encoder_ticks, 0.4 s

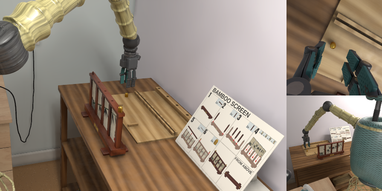R joints 116 8 2 77 -8 -40 32, 877 -304 99, -1 0 -100, -54 -84 1, 48. Torso joints 738. Base. Camera -718 -955 849, 85 30 -43, 37 -92 10
3371,2142,2066,2927,1953,1598,2417,48,738,0,0,2048

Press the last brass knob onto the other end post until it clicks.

3352,2145,2074,2910,1943,1605,2391,48,738,0,0,2048
